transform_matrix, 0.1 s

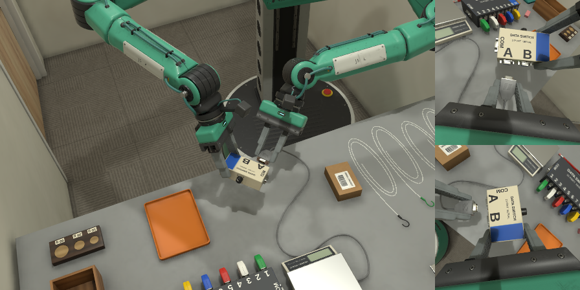R 666 -336 129, 41 20 -89, 83 -48 27, 60. L 633 -242 98, 51 -51 -69, -62 -77 11, 30. Camera 1319 -410 1002, -63 5 -77, 17 98 -7
right matrix: 0.369 0.835 0.409 0.666 0.855 -0.478 0.203 -0.336 0.364 0.274 -0.890 0.129; gripper: 0.060
left matrix: 0.593 -0.625 0.509 0.633 -0.378 -0.773 -0.509 -0.242 0.711 0.110 -0.694 0.098; gripper: 0.030

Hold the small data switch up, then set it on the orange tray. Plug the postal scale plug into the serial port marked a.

right matrix: 0.370 0.835 0.408 0.666 0.854 -0.478 0.204 -0.335 0.365 0.273 -0.890 0.130; gripper: 0.050
left matrix: 0.619 -0.549 0.561 0.635 -0.295 -0.825 -0.482 -0.241 0.728 0.133 -0.673 0.101; gripper: 0.000
